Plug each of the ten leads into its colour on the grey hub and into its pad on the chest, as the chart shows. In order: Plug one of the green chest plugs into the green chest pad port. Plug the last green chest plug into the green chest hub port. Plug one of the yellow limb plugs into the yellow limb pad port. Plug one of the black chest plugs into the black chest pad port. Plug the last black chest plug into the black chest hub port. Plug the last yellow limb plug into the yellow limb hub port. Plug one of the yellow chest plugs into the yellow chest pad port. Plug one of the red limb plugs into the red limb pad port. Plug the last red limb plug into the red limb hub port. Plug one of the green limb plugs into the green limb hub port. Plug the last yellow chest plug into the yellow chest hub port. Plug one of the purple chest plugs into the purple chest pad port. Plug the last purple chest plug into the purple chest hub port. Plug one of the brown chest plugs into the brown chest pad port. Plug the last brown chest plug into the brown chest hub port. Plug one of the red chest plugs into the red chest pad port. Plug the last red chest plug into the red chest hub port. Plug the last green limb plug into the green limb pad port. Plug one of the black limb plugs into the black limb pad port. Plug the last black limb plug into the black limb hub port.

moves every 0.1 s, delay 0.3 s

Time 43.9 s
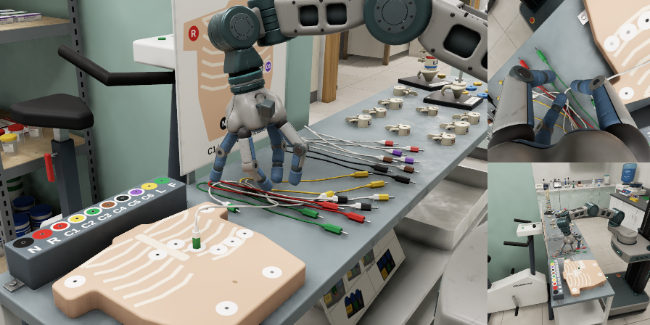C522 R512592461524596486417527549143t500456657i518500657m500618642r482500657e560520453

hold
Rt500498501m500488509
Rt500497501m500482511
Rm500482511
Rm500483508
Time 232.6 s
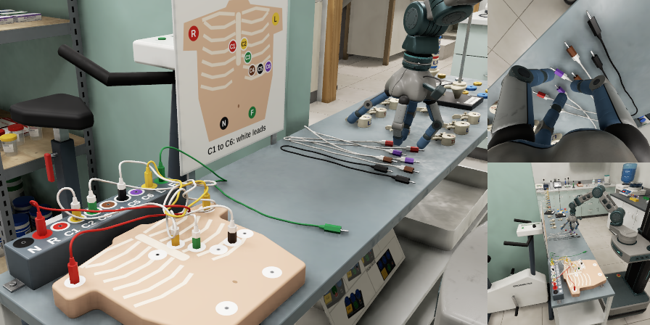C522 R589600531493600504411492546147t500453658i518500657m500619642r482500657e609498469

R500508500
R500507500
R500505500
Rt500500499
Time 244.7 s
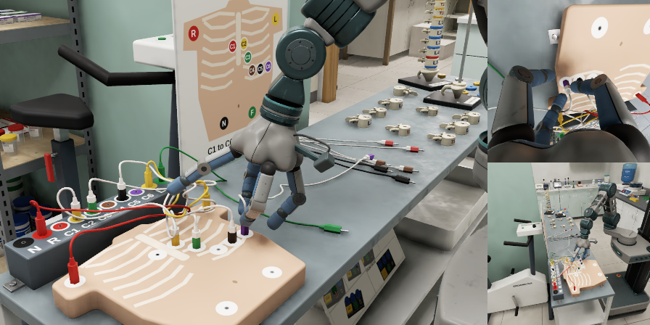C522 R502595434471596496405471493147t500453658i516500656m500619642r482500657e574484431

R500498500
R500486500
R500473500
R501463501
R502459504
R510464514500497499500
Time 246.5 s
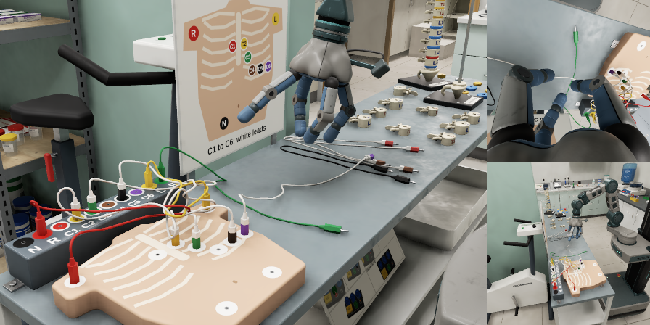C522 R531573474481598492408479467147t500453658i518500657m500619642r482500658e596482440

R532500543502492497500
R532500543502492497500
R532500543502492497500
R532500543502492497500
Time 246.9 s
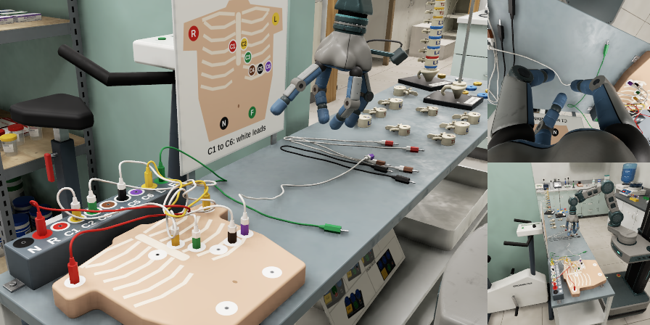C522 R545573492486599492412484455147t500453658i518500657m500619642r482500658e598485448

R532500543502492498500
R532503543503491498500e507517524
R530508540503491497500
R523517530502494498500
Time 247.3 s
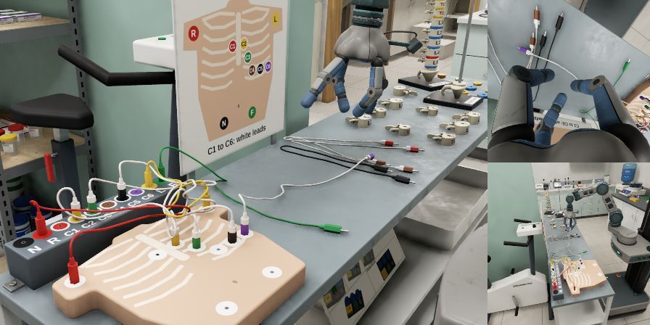C522 R558573511490599493418488444147t500453658i518500657m500619642r482500658e599489458

R514526520501497499500
R506532510
R502534504
R499532500
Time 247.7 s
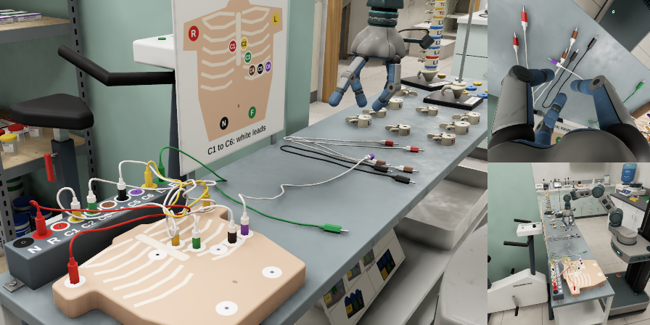C522 R569578526493600494424491435147t500453658i518500657m500619642r482500658e601497467

R500527500
R500516500
R500506499501500500500
hold
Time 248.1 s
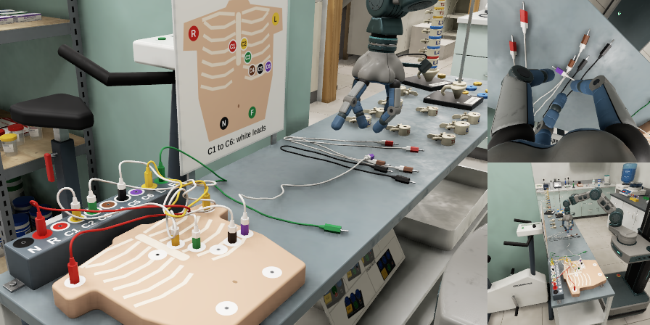C522 R570592528494600494424491435147t500453658i518500657m500619642r482500658e600501470

R500499500
hold
hold
R500502496496496504500
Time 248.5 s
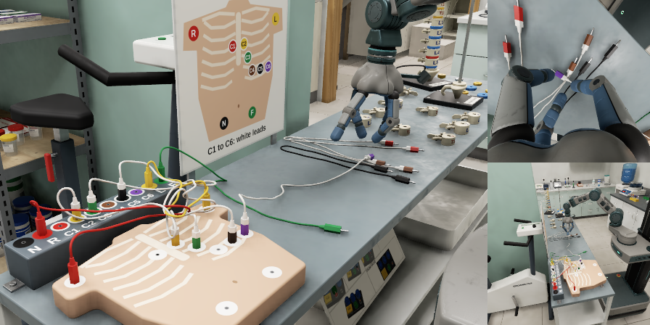C522 R570595528494600495424492435147t500453658i518500657m500619642r482500658e600501470

R501505493491493510500
R503508491487490514500
R504509490485488515500
R503510492487490512500
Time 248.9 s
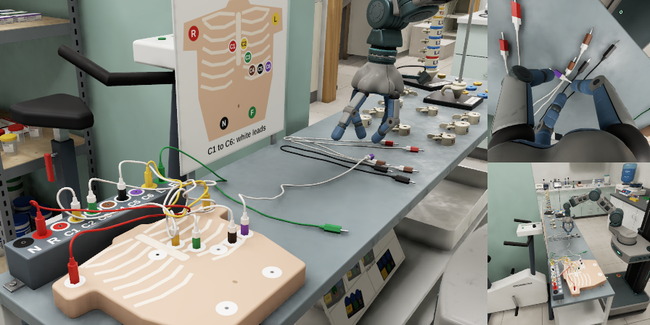C522 R570596526488599489429484432147t500453658i518500657m500619642r482500658e602503473

R502512494491494508500
R501514496496497504500
R500514498
R494510499
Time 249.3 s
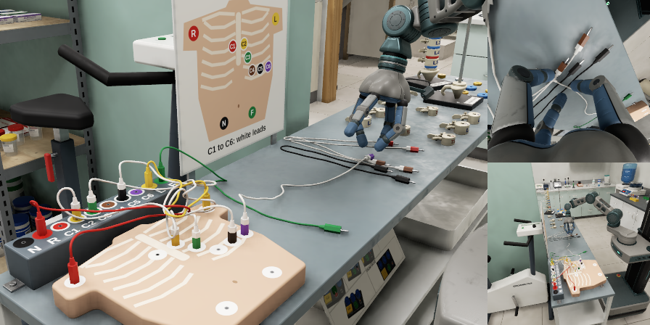C522 R571600523476592469442461428147t500453658i518500657m500619642r482500658e606513483

R488504500
R486500503
R488496506
R493489506501500499500
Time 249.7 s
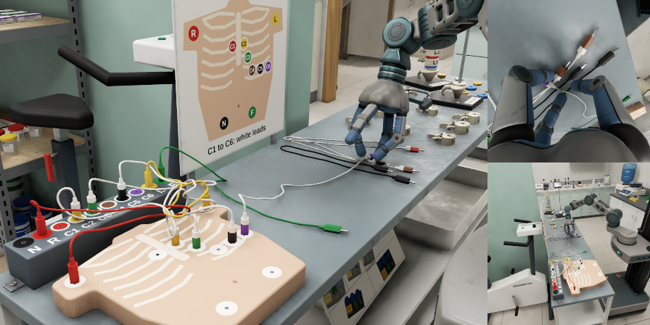C522 R569604522475591468444459428147t500453658i518500657m500619642r482500658e605516485

R497482505503499497500
R499482508509498493500
R500488510515497488500e491473472
R500491510517497487500
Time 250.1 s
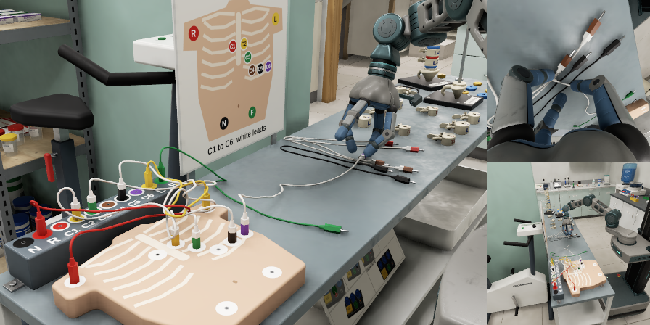C522 R565600524477593470443462427147t500453658i518500657m500619642r482500658e601515485

R500492509515498488500
R501496507510499492500
hold
hold
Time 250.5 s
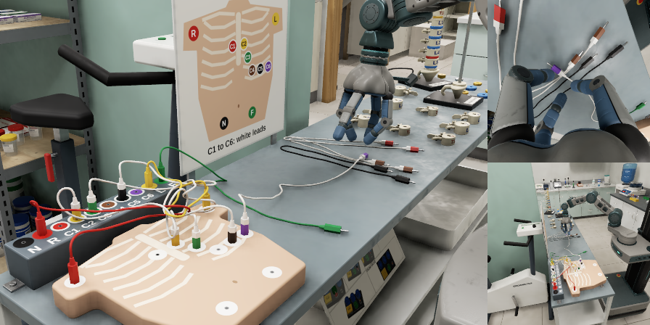C522 R566596529493599490442487420147t500453658i518500657m500619642r482500658e597506474

R500500500
hold
hold
hold
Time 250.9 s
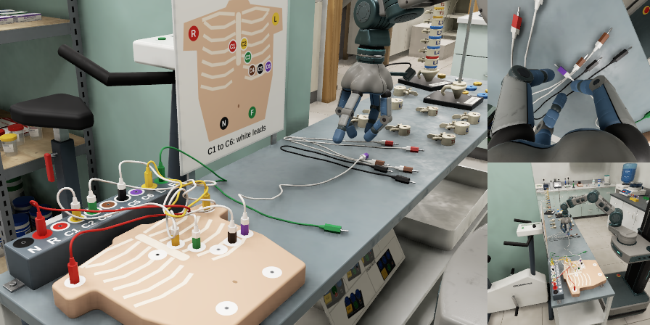C522 R566595530496600493442492419147t500453658i518500657m500619642r482500658e596505473

hold
hold
hold
hold
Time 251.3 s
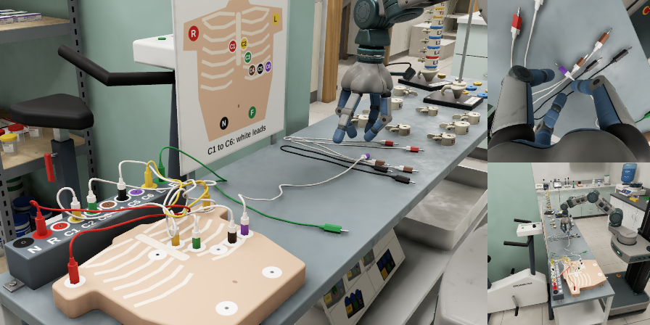C522 R566595530496600493442492419147t500453658i518500657m500619642r482500658e596505473

R501509498500502500500
R502519497500505500500
R503523497500506500500
R502520498500505500500
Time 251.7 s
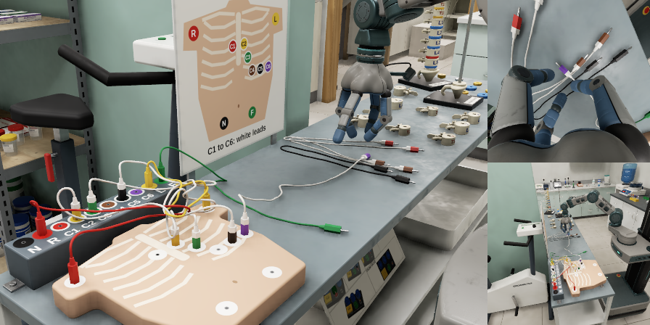C522 R566597530496600494441492420147t500453658i518500657m500619642r482500658e596505473

R501515498
R500510499
R500507500
R500506500
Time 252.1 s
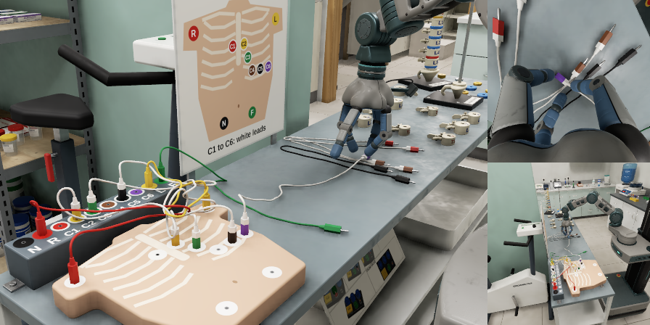C522 R567605529495600493436492424147t500453658i518500657m500619642r482500658e596508474

R500504500
R500502499
hold
hold
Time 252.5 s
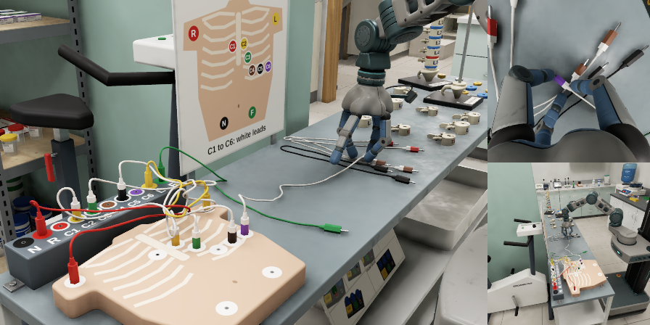C522 R567608529495600494436492424147t500453658i518500657m500619642r482500658e596509475

hold
R502500499501495501500
R503501497501490501500
R503501498500492501500
Rt500501499
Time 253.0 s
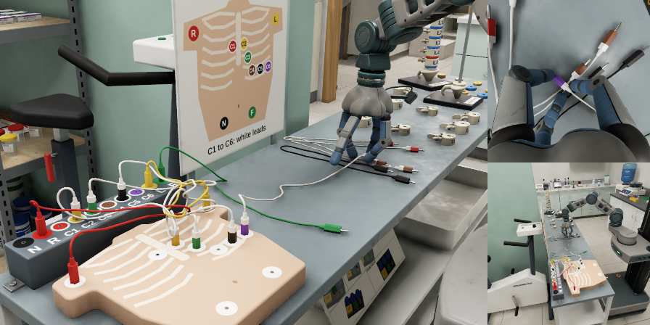C522 R567608529495600494436492423147t500453658i518500657m500619642r482500658e596508474

R500500500
R500500499500500500500
Rt500499501
hold
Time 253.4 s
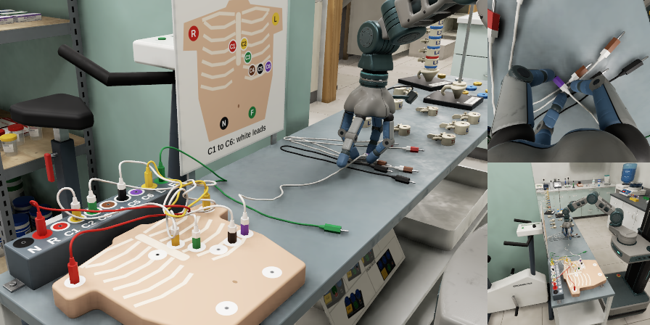C522 R568608528495600494444492418146t500453657i518500657m500619642r482500658e597508474

Ri495500500r505500500
Ri489500494r511500494
Ri489500494r511500494
Ri489500494r511500494
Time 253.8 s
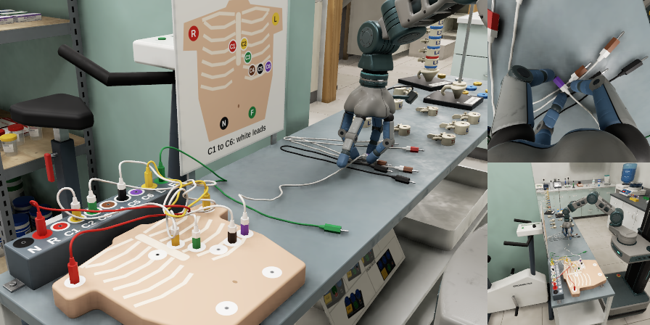C522 R568608528495600494444492418147t500453658i517500658m500619642r482500658e597508474

Ri489500494r511500494
Ri489500494r511500494
hold
Rt500500499
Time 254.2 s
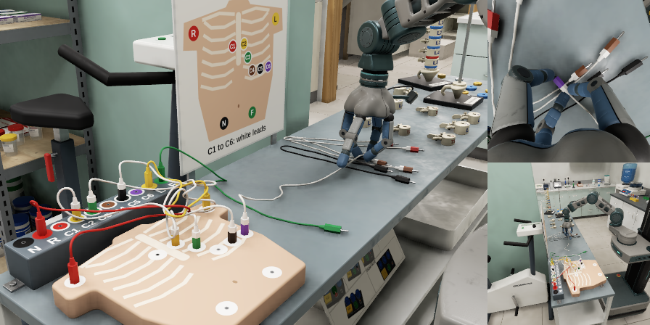C522 R568608528495600494444492418147t500453657i510500654m500619642r490500654e597508474

Rt500501499
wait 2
R500488500t500499501
R500476500t500499502
R500470500t500499501
R500472500
R500482500
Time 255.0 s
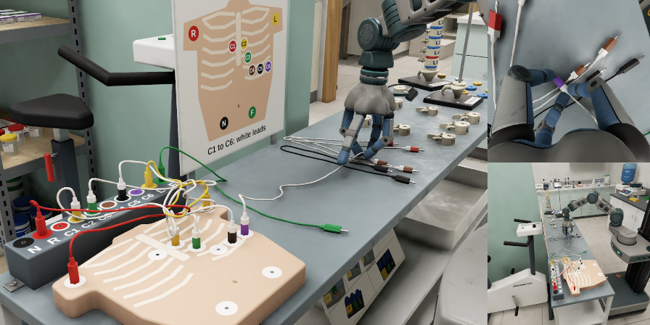C522 R568603528495600494444492418147t500452658i510500654m500619642r490500654e598506473

hold
hold
hold
hold
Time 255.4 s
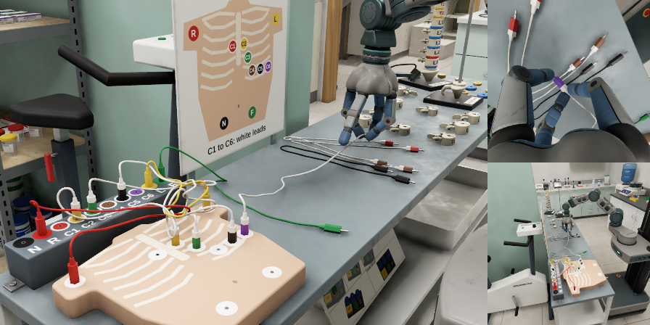C522 R568595528495600494444492418147t500452658i510500654m500619642r490500654e598502471

Rt500512500
Rt500512502
Rt500512502
Rt500510502
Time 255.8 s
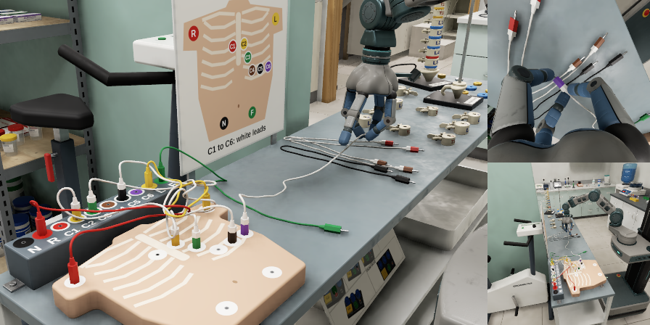C522 R568595528495600494444492418145t500454658i510500654m500619642r490500654e598503471

Rt500511501
Rt500513500
Rt500512499
hold
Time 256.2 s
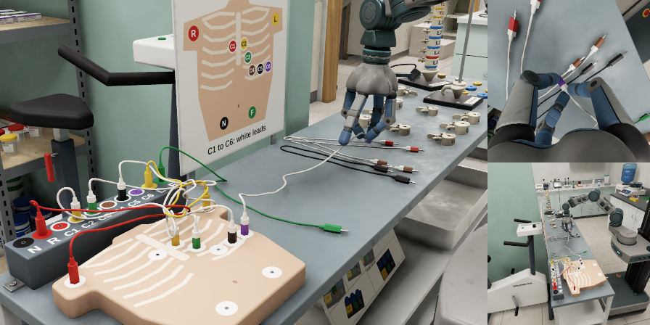C522 R568595528495600494444492418133t500466661i510500654m500619642r490500654e598503471

hold
hold
R493489496499505501500
R484478491498512502500
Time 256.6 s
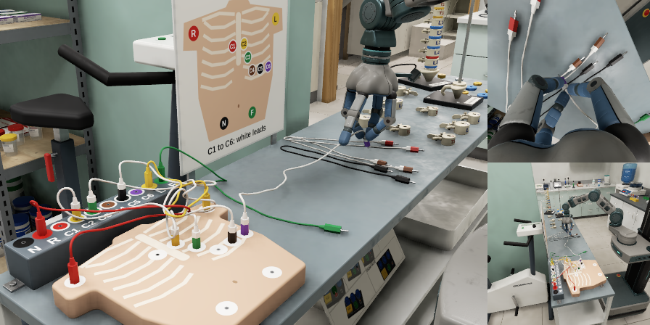C522 R568595528495600494444492418124t500476661i510500654m500619642r490500654e598503471

R476468484497518502500
R471465478496522503500
R467467473495524505500
R465471470495525506500
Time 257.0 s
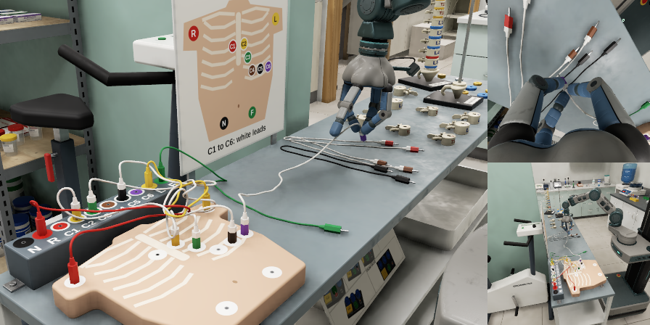C522 R562587524492599493432489428123t500476661i510500654m500619642r490500654e597498468

R464477467496525506500e499484479
R463482464497524506500
R464487461497523506500
R463492459497523506500
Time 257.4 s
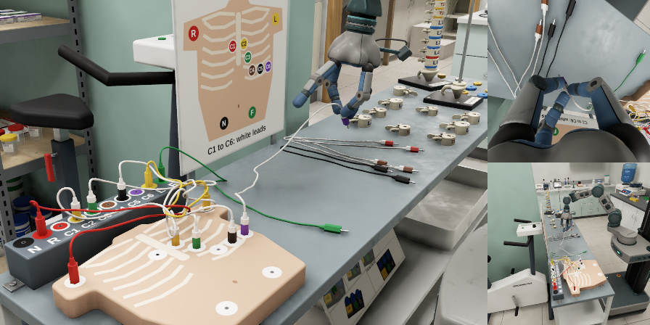C522 R548575512482598492412480457123t500476661i510500654m500619642r490500654e596490459

R462496459498523506500
R464497459499523507500
R464497459500522507500
R464497459500522506500
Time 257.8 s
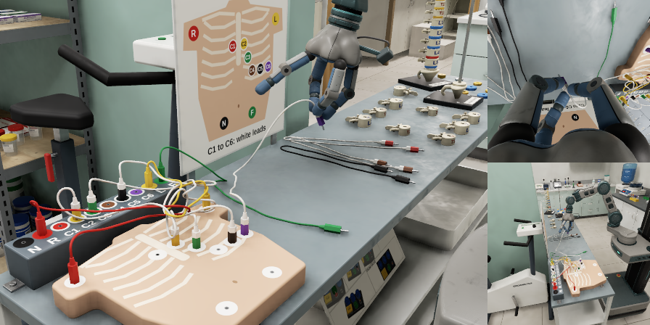C522 R532571495472596498405472490123t500476661i510500654m500619642r490500654e595484447

R463497458500522506500
R463497458501523506500
R463497459502523506500
R463497459502522505500
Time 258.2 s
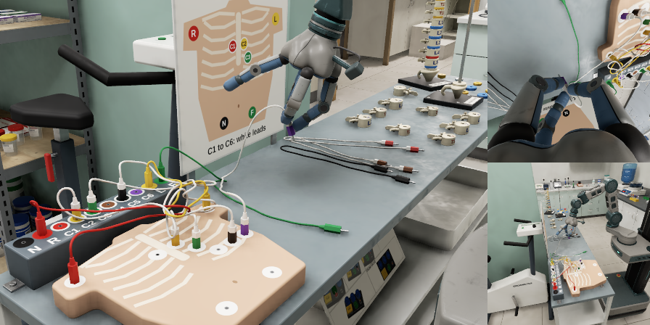C522 R517570477464593508409463521123t500476661i510500654m500619642r490500654e594480435

R462497458502522505500
R462497458503523505500
R461497460504524505500
R459498465505524504500
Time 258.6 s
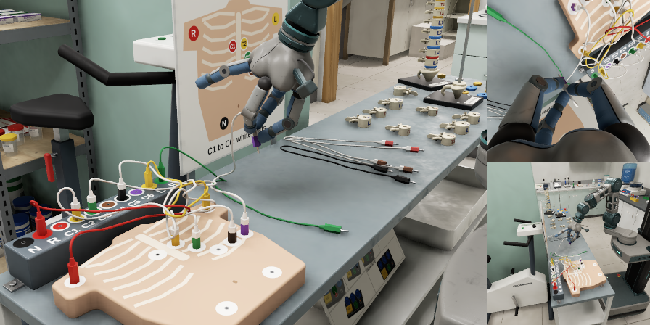C522 R501569460462589523424455548123t500476661i510500654m500619642r490500654e588478428

R454498476505525504500e436511478
R451499488506526504500e430517475
R450500504506526503500
R450501516506525503500
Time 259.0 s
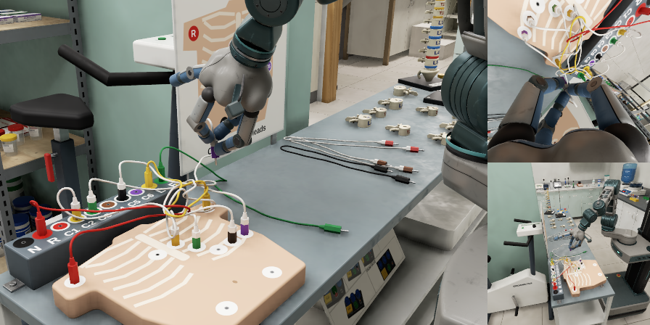C522 R484567446468585541448447567123t500476661i510500654m500619642r490500654e567480421

R453504524506524503500
R459508526506522502500
R471517520505515501500
R483525513
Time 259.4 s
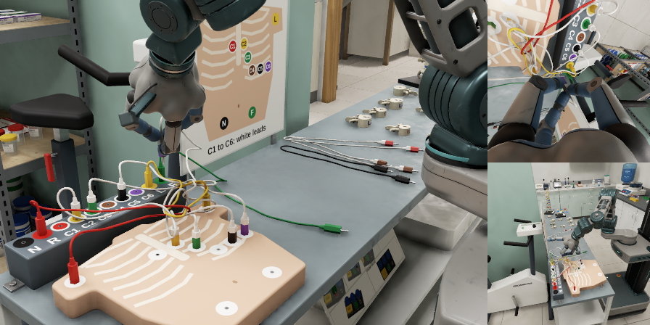C522 R463568450483580557478440577123t500476661i510500654m500619642r490500654e536491411

R494526508501501501500
R499524505
R500516502
R500506500
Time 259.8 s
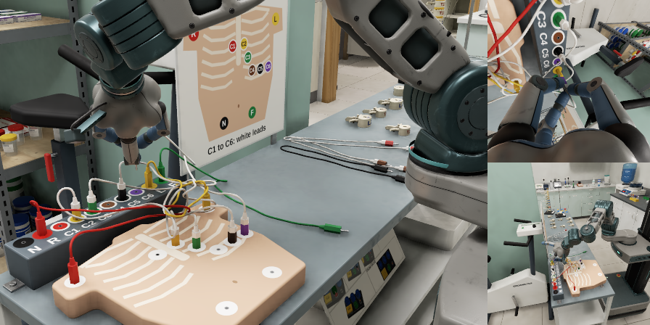C522 R455576456491578562489437577123t500476661i510500654m500619642r490500654e521501409

R500500501500500500500
hold
hold
hold
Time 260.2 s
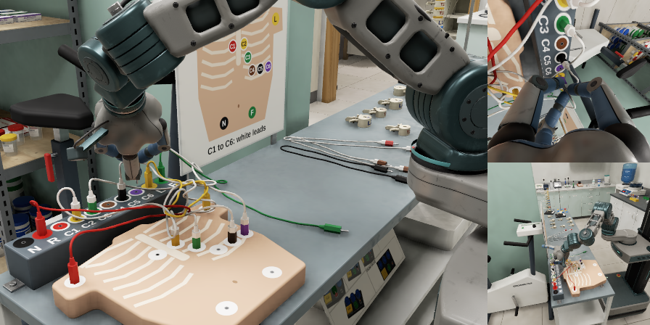C522 R455581456490578562489437577123t500476661i510500654m500619642r490500654e521502409

R498500508
R495503515499500500500
R495508514498500500500
R498511506
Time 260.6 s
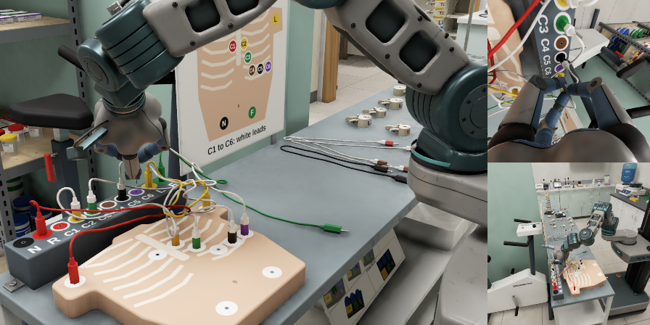C522 R454580457490578562489437577123t500476661i510500654m500619642r490500654e520502409

R500510498
R502509494
R502505491
R503502489
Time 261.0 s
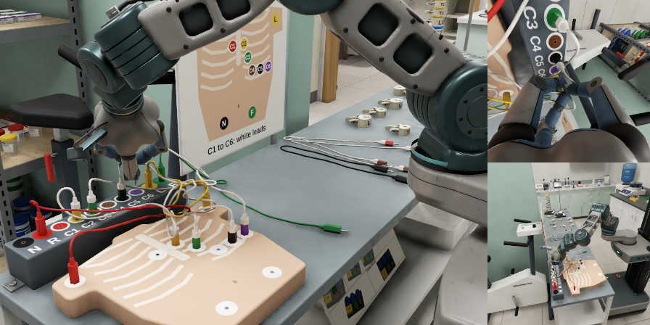C522 R453584460490579561489438578123t500476661i510500654m500619642r490500654e519504412

R502500490
R501500493
R499499501
R498497508
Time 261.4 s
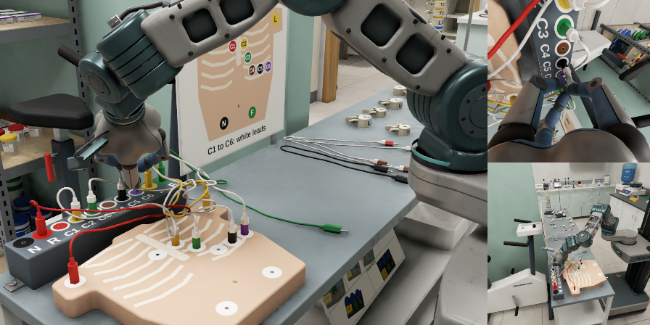C522 R454586457490579561489438578123t500477661i510500654m500619642r490500654e519504410

R498495511
R498493509
R499495506
hold
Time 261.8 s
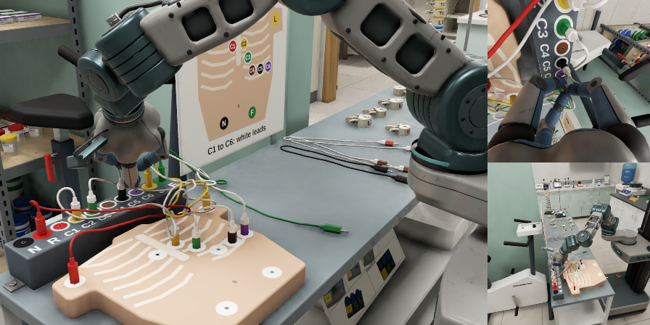C522 R453585459490579561489438578123t500477661i510500654m500619642r490500654e519504411

hold
R500499500
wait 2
R499502503493500499500
R499504507486500498500
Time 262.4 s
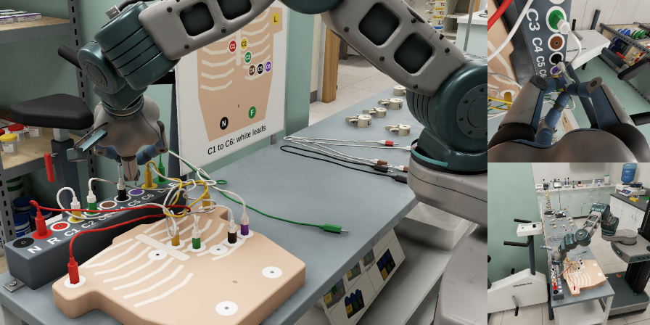C522 R453583460490579561489438578123t500477661i510500654m500619642r490500654e519504411

R500505510485500498500
R500505507489500499500
R499504502494500500500
R500504501
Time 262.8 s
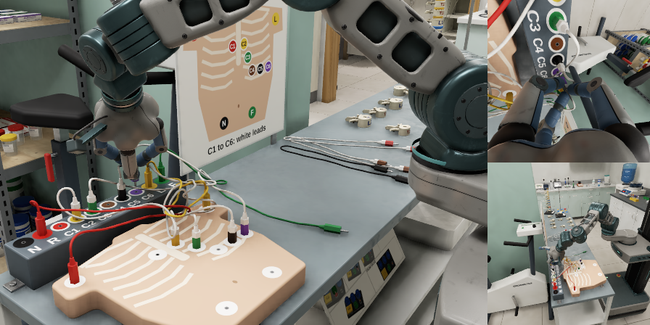C522 R453585462493587549488451586123t500477661i510500654m500619642r490500654e520504417

R500504501
R500504500501500500500
R500504497506500501500
R501504493510500501500
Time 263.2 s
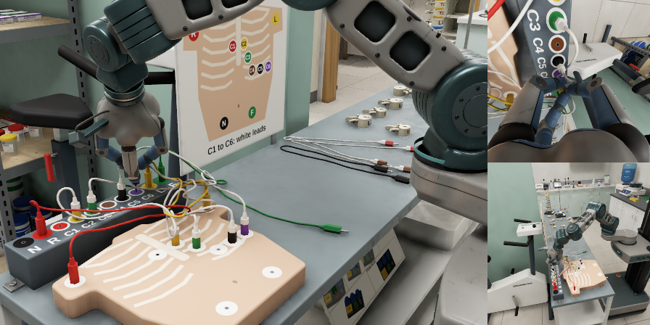C522 R453587463493589544488455589123t500477661i510500654m500619642r490500654e520504419

R501504492512500501500
R500505494510500501500
R500504497506499501500
hold
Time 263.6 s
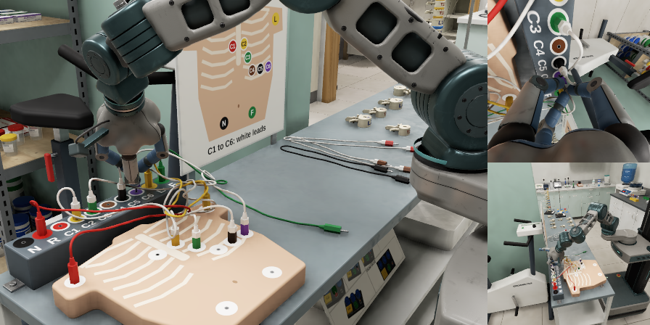C522 R453588461491584554489445583123t500477661i510500654m500619642r490500654e519505415

R501503500501500499500
R500503499
hold
hold
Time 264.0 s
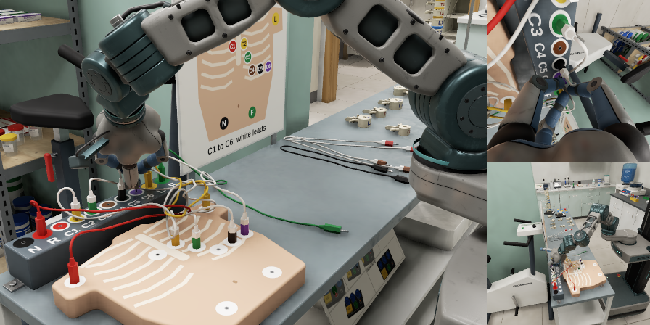C522 R453588461490580559489441580123t500477661i510500654m500619642r490500654e518505413

R500503500498500500500
R500503501493500499500
R500503502486499498500
R500504503480499497500e507501526
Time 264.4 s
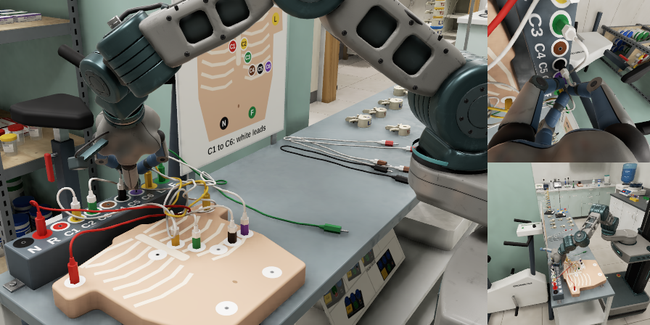C522 R453588460490581558490441580123t500477661i510500654m500619642r490500654e518505413

R500503503478499497500
R500505502483499497500
R500509502490499498500
R500513500
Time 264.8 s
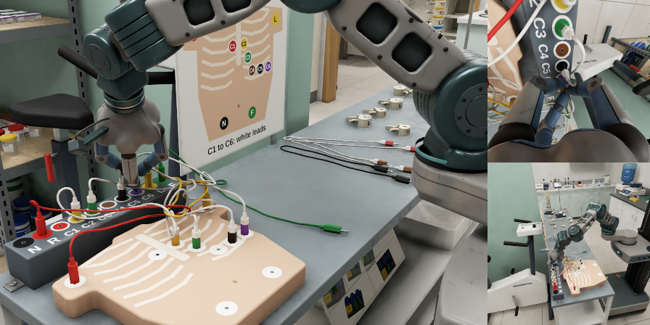C522 R453588461493593537487462592121t500478660i510500654m500619642r490500654e521505422

R501516501
R501516500499500499500i492500496r508500496
R501511499
R501506499
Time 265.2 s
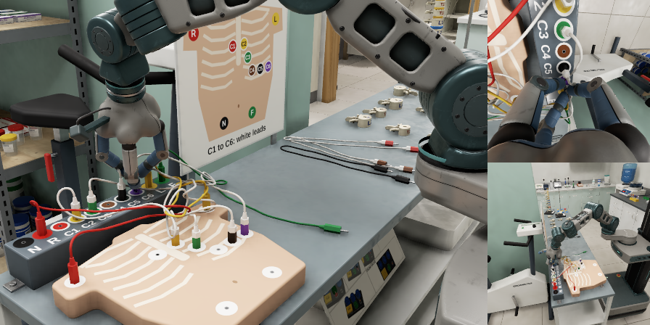C522 R453590461494595529486470594121t500478660i509500653m500619642r490500654e521506425

R501501499
R501500499
hold
hold
